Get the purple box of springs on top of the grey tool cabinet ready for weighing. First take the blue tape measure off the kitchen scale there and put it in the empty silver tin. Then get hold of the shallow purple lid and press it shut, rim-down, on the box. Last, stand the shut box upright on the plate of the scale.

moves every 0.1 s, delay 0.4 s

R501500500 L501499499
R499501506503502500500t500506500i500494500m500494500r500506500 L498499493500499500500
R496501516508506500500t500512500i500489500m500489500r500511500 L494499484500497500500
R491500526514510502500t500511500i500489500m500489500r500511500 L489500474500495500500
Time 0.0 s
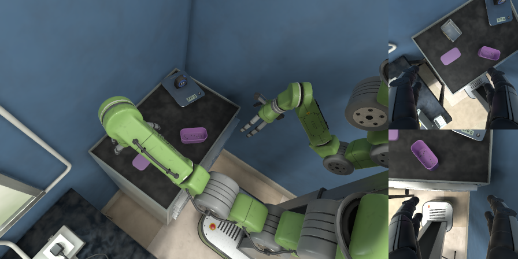C561 R587686370475595517550497587126t518426647i518574647m482574647r482426647e657665321 L474661326500597525593491536126t518574647i518426647m482426647r482574647e534637279

R485498535520513504500t500509499i500489499m500489499r500511499 L485500466500492500500
R480495540524515507500t500506500i500489500m500489500r500511500 L483499461500490500500
R476490541525515511500t500505500i500490500m500490500r500510500 L483499460500489500500
R474487538526513514500t500506500i500495500m500495500r500505500 L483500460500489500500
R474485535526511516500t500507500i500497500m500497500r500503500 L483499461500489500500
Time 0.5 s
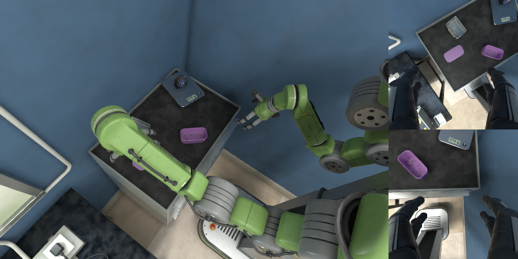C561 R584686379476591534559486580109t518438647i518562647m482562647r482438647e656668323 L470661318499597525590490542126t518574647i518426647m482426647r482574647e533637276

R475484532525508518500t500501500i500492500m500492500r500508500 L484499463499490501500
R476485530524506519500t500513501i500473498m500473498r500527498 L486499465499492501500
R477486527524503518500t500501500i500501500m500501500r500499500 L489499471500494500500
R478486524523500518500i500507500m500507500r500493500 L492499478500495500500
R479487521522497517500 L495499487
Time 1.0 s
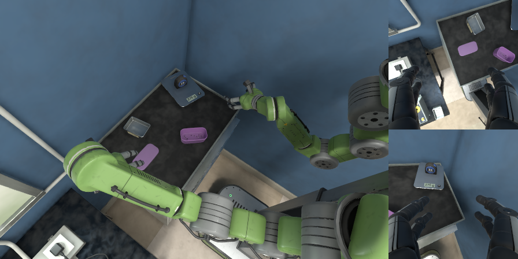C561 R570680400472560575581473552088t518448647i518552647m482552647r482448647e652677329 L460660297494597525580490559126t518574647i518426647m482426647r482574647e530637266

R479489519520494516500 L499499495
R477491516518491514500
R476491514516488512500
R475492512513485510500i500501500m500501500r500499500
R474492511510483508500
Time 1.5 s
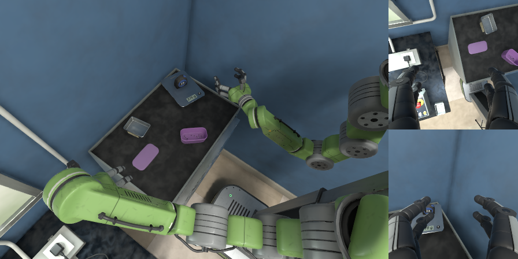C561 R556671414461514591589482541084t518449647i518549647m482549647r482451647e650681330 L455660285491597524575490566126t518574647i518426647m482426647r482574647e528637261

R472491511507482506500
R471490512504481503500
R475491511501484501500
R484490509500488500500
R489492507500491499500 L502499499
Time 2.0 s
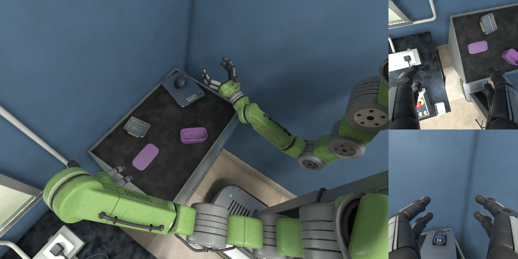C561 R543666420442486580582488556086t518449647i518551647m482551647r482449647e645684330 L455661285491597524575491566126t518574647i518426647m482426647r482574647e528637261

R491491506500493499500
R490492506499493499500
R486490509497492497500
R483488513496491495500
R482487514494491493500
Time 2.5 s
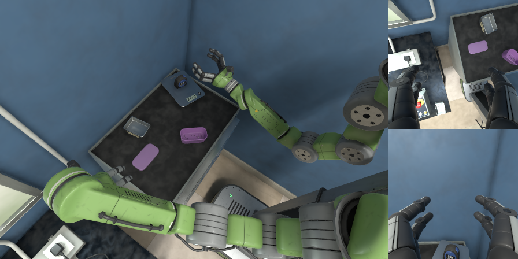C561 R530662425424483563565487575086t518449647i518551647m482551647r482449647e636676335 L455661285491597524575491566126t518574647i518426647m482426647r482574647e528637261

R484487514493493492500e484463519
R486487513492495491500e485480518
R486488514491497490500e485487518
R487488516489499488500e483487519
R488489516487502487500e481485520
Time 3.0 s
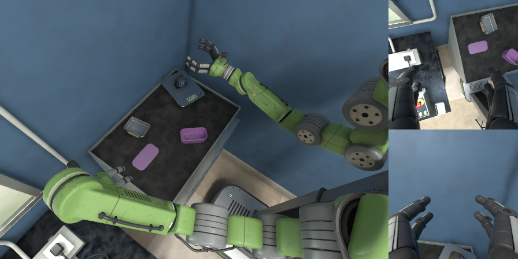C561 R520656431414493550551488585086t518449647i518551647m482551647r482449647e629654343 L455661285491597524575491566126t518574647i518426647m482426647r482574647e528637261

R489490516485506486500e478481519 Le499501501
R490490515484510485500e476477519 Le499502501
R493488512484514485500e473477517 Le499501501
R496486509484517486500e471479515
R499484505486521487500e468483514
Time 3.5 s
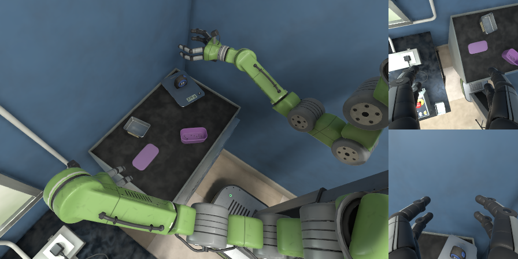C561 R512651439414520547547495588086t518449647i518551647m482551647r482449647e620646353 L455661285491597524575491566126t518574647i518426647m482426647r482574647e528637261

R502481502488523488500e466484511
R505480499491522491500e469485508
R507482498494517494500e477485505
R506490498497510496500
hold
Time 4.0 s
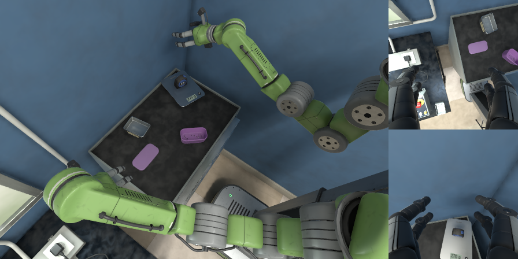C561 R509645444440554559571502571086t518449647i518551647m482551647r482449647e606635361 L455661285491597524575491566126t518574647i518426647m482426647r482574647e528637261

hold
hold
hold
L501499500
L502498500
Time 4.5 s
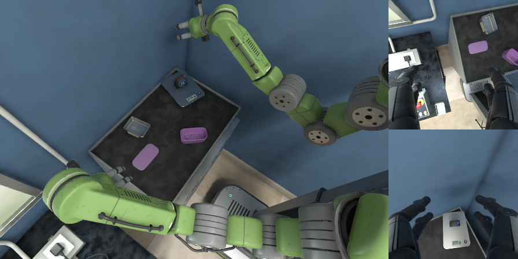C561 R511639444458563565584500554086t518449647i518551647m482551647r482449647e596630363 L455661285491597524575491566126t518574647i518426647m482426647r482574647e528637260

R502500499
hold
hold
hold
hold
R501501500 L501501500
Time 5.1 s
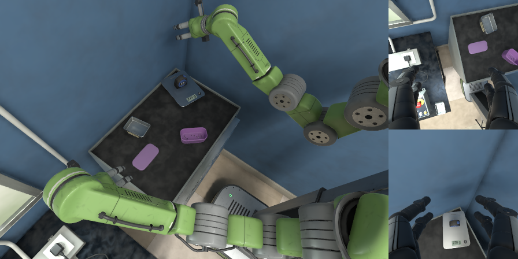C561 R511639444458563565584500554086t518449647i518551647m482551647r482449647e597630363 L455660285491597524575491566126t518574647i518426647m482426647r482574647e528637260

R502504500e499506501 L502504500e499503501
R502509500e498512502 L502509500e499508501
R502514500e499515501 L502514499e499514501
R501518500e500516500 L501518500e499518501
R501521500e500518500 L501520500e499520501
R501521500e500519500 L501520500e498521501
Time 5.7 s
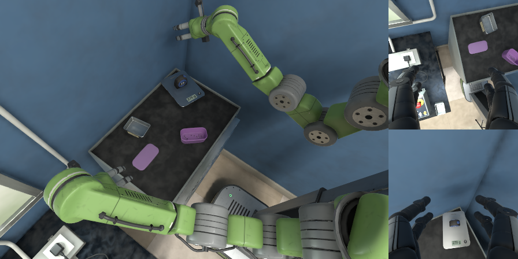C561 R511640444458563565584500555086t518449647i518551647m482551647r482449647e597631363 L455661285491597524575491566126t518574647i518426647m482426647r482574647e528638260

R502518500e499519501 L502518500e498520501
R502518499e499520501 L502518499e499520501
R502519499e499520501 L502520499e499520501
R501519500e499519501 L501518500e498519501
R501517500e499518501 L501517500e498518501
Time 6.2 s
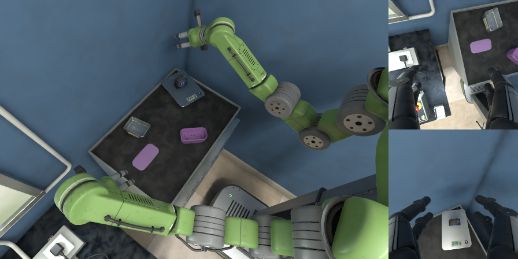C561 R511651444458563565584500555086t518449647i518551647m482551647r482449647e597640363 L455672285491597524575491566126t518574647i518426647m482426647r482574647e528647260

R501517500e499518501 L502517500e498518501
R502517500e499518501 L502517500e498518501
R502518500e499518501 L501517500e498518501
R502518500e499518501 L501517499e498518501
R501518499e499518501 L502518499e498519501
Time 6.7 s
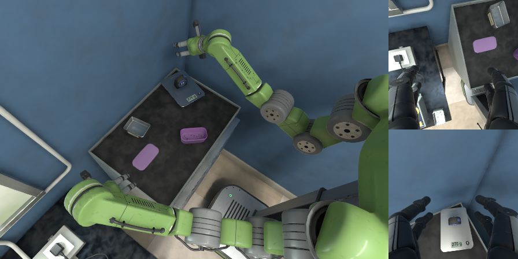C561 R511661444458563565584500555086t518449647i518551647m482551647r482449647e597651363 L455682285491597524575491566126t518574647i518426647m482426647r482574647e528658260

R501518499e499519501 L502518500e499519501
R501518500e499519501 L501518500e498519501
R502518500e499518501 L501517500e498518501
R502517500e499518501 L502517500e498518501
R501517500e499518501 L502517500e499518501
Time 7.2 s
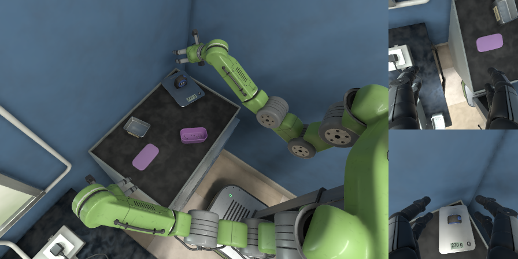C561 R511671444458563565584500555086t518449647i518551647m482551647r482449647e597661363 L456692285491597524575491566126t518574647i518426647m482426647r482574647e528668260

R501517500e499518501 L502517500e498518501
R501516500e499517501 L501516500e498517501
R502516499e499517501 L501515499e498517501
R502517499e499517501 L501516499e498517501
R501517500e499517501 L501517500e499518501
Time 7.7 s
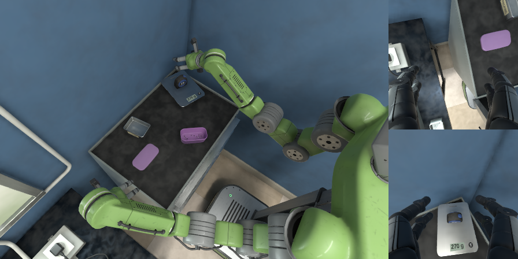C561 R511680444458563565584500555086t518449647i518551647m482551647r482449647e597671363 L456701285491597524575491566126t518574647i518426647m482426647r482574647e528678260

R501516500e499517501 L502516500e499517501
R501516500e499517501 L502516500e499517501
R501516500e499516501 L501515500e498517501
R501516500e499516501 L501516500e498517501
R502515500e499516501 L501515499e499516501
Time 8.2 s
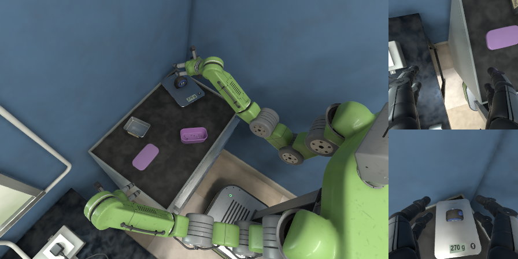C561 R511691444458563565584500555086t518449647i518551647m482551647r482449647e597681363 L455712285491597524575491566126t518574647i518426647m482426647r482574647e528688260

R502512500e499515502 L502512499e498513501
R502507499e498511502 L502507500e498509501
R501502499e498505502 Le498504502
Re499500501
Re499500501 Le498500501
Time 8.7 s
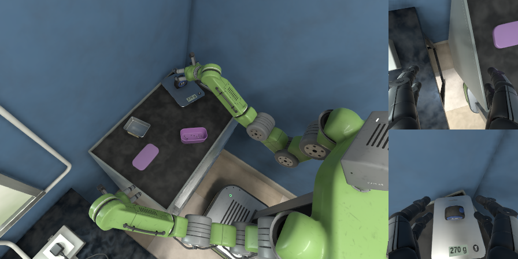C561 R511700444458563565584500555086t518449647i518551647m482551647r482449647e597690363 L455721285491597524575491566126t518574647i518426647m482426647r482574647e528697260

Re499501501 Le498501501
hold
R501501501
R498507507
R495514513
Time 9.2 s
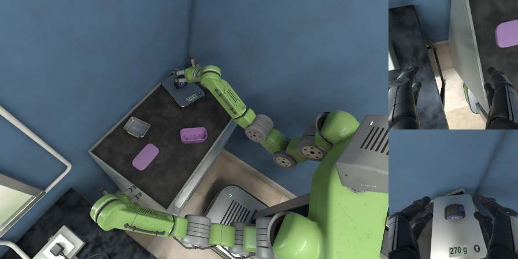C561 R511702444458563565584500555086t518449647i518551647m482551647r482449647e596692363 L456723285491597524575491566126t518574647i518426647m482426647r482574647e528699261

R494520515
R494524514
R496525509500500501500
R499524504
R501520501 L501499499
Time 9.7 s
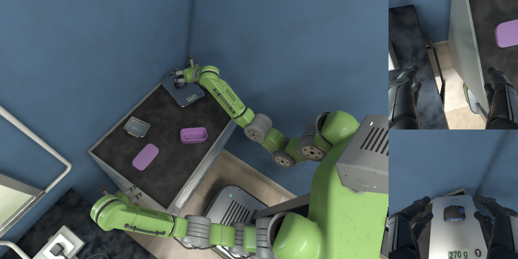C561 R510705447458563565584500554086t518449647i518551647m482551647r482449647e595693364 L456723285491597524575491566126t518574647i518426647m482426647r482574647e528699260

R502518499
R502514499
R501510500
R501506500
hold
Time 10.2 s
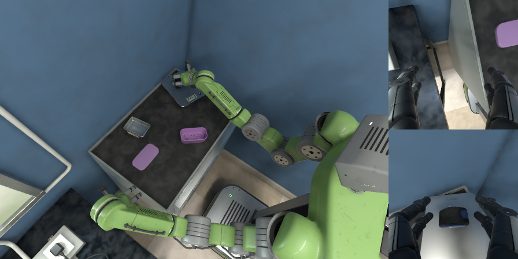C561 R507718451458563565584500554086t518449647i518551647m482551647r482449647e594697366 L456723285491597524575491566126t518574647i518426647m482426647r482574647e528699260

R501500499
hold
hold
hold
hold
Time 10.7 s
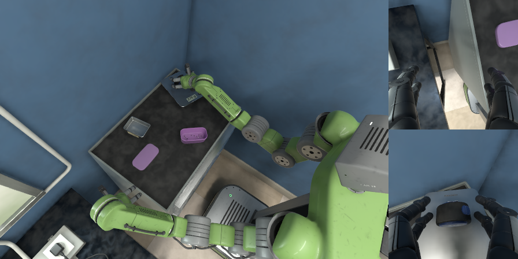C561 R507723451458563565584500554086t518449647i518551647m482551647r482449647e595700366 L455723285491597524575491566126t518574647i518426647m482426647r482574647e528699260

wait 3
R502499500500501500500t500506500i500495500m500495500r500505500
Rt500512500i500489500m500489500r500511500
R502500500t500512500i500489500m500489500r500511500
Ri500488500m500488500r500512500
Rt500504500i500495500m500500499r500499500
Rt500504500i500495500m500501500r500499500
Rt500501500m500496500r500503500
Rt500504499i500492499m500490499r500511499
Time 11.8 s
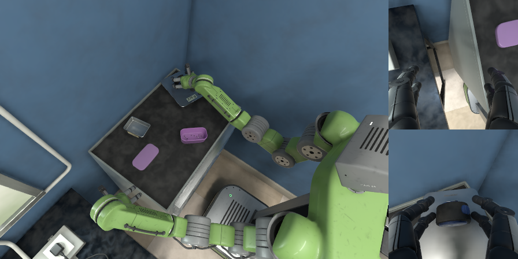C561 R508723451458563565584500554068t518459647i518543647m482543647r482457647e595700365 L455723285491597524575491566126t518574647i518426647m482426647r482574647e528699260

Rt500508498i500487497m500483498r500517498
R501498499t500510498i500485497m500481497r500519497
R500490498500499500500r500519497
R498482495500497500500t500495501i500508501m500494500r500508500
R491477484500491500500i500512502m500493500r500509500
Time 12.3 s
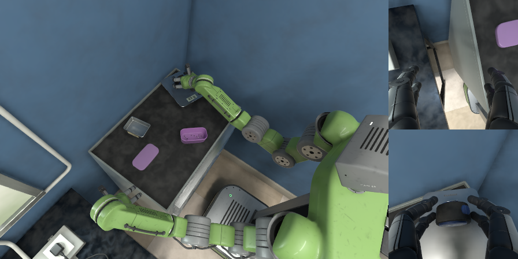C561 R508723451458563565584500554055t518464647i518534647m482542647r482457647e595700365 L455723285491597524575491566126t518574647i518426647m482426647r482574647e528699260

R484479473500485500500i500514502m500492500r500511500
R481484468500482500500i500505501m500490500r500512499
R480488469500481501500i500500499m500489500r500513499
R481491470500481501500i500498499m500487499r500513498
R482492472500481500500i500498500m500486498r500514498
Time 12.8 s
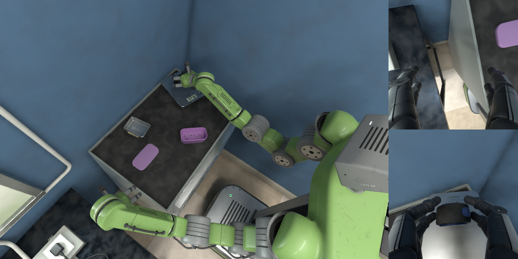C561 R506717448454563563581500559048t518468646i518531646m482541647r482458647e595698365 L455723285491597524575491566126t518574647i518426647m482426647r482574647e528699260

R483493473500481500500m500484498r500515498
R484494474500481500500m500483497r500516497
R484495474500481500500m500482497r500517497
R484495475499480501500m500481497r500518497
R485496475499480501500m500480497r500520497
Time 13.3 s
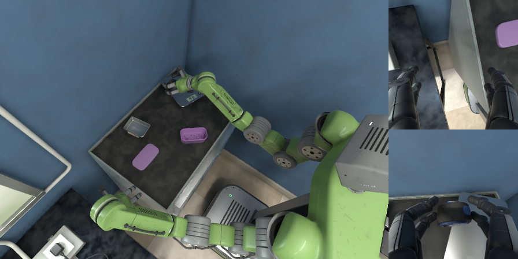C561 R494712431436563544556500583054t518465646i518535646m482542647r482459647e596697363 L455723285491597524575491566126t518574647i518426647m482426647r482574647e528699260

R485497476500481500500m500479497
R485497476500481500500m500478496r500522496
R485497475499481500500m500477496r500523496
R484497475499481500500m500476495r500524495
R484498474500481500500m500475495r500525495
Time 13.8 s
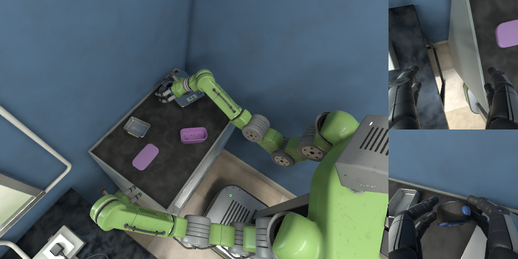C561 R485710416424563518523500597053t518465646i518535647m482541647r482459647e593694364 L455723285491597524575491566126t518574647i518426647m482426647r482574647e528699260

R484498474500481500500m500474495r500526495
R483499473500481500500m500473494e479490509
R481499471500480501500m500472494r500527494e477490508
R480501470499481500500m500471494r500528494e476487507
R480502471500483500500m500471493r500529493
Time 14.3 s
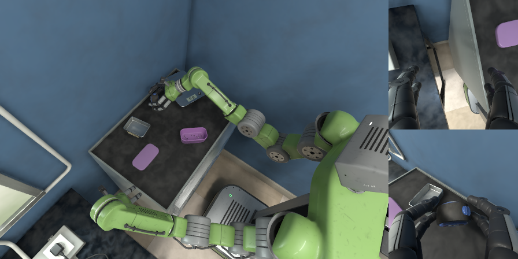C561 R475709402423563491488500599053t518465646i518535647m482541647r482459647e587690367 L455723285491597524575491566126t518574647i518426647m482426647r482574647e528699260

R481504472500484500500m500470493r500530493
R486506478500488500500m500469492r500531493
R491506485500492501500m500468492r500532492
R496505493m500467491r500533492
R500500498500499500500m500466491r500534491
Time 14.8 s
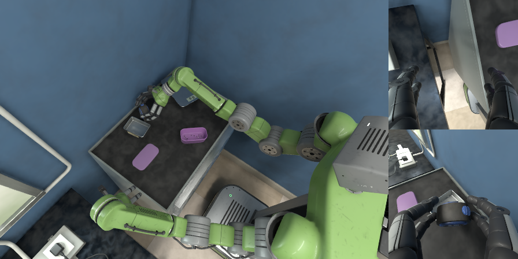C561 R464710385431563464454500589053t518465646i518535647m482540647r482459647e574683370 L455723285491597524575491566126t518574647i518426647m482426647r482574647e528699260

Rr500535491
Rm500465490r500536490
R502499500m500464490r500537490
Rm500463489r500538489
Rm500462489
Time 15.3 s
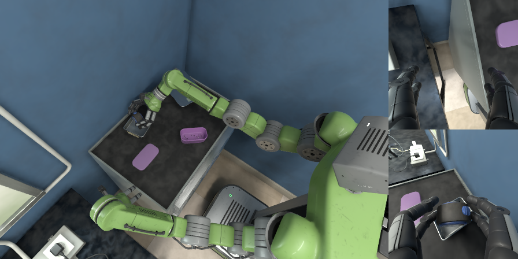C561 R459714378436563455443500582053t518465646i518535647m482540647r482460647e568678370 L455723285491597524575491566126t518574647i518426647m482426647r482574647e528699260

Rm500462488r500539488
R502500499m500461488r500540488
R497505496r500541488e496504499
R493511493500501501500m500460488
R494515494m500459488r500542487
R498517497r500543487
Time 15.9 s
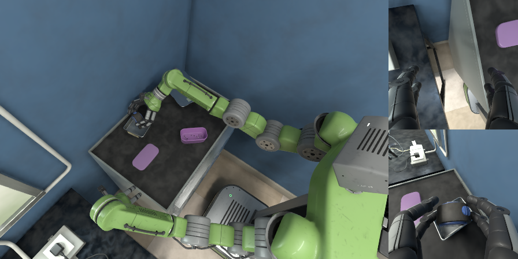C561 R459714378437563455443500582053t518465646i518535647m482540647r482460647e568678371 L455723285491597524575491566126t518574647i518426647m482426647r482574647e528699260

R502516499m500458487
R503513500
R503509500
R502507500
R502503500
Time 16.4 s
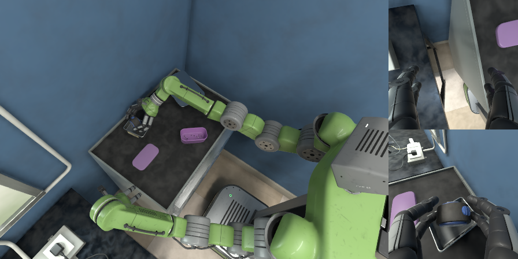C561 R456722376436563456443500582053t518465646i518535647m482540647r482460647e566682369 L455723285491597524575491566126t518574647i518426647m482426647r482574647e528699260

R503500500
hold
hold
hold
hold
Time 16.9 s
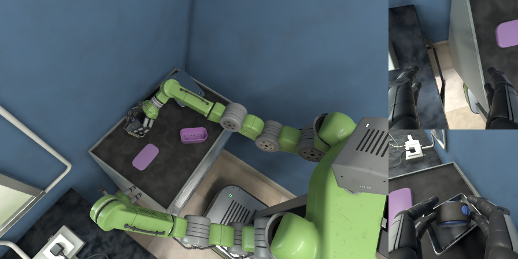C561 R456726376436563456443500582053t518465646i518535647m482540647r482460647e566684369 L455723285491597524575491566126t518574647i518426647m482426647r482574647e528699260

R503501500
R504501500
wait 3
R503501500t500492501i500507500m500464490r500536490
R503502500t500488500i500512500m500469492r500532492
Rt500489500m500470493r500531493
Rm500471493r500529493
Rm500472494r500528493
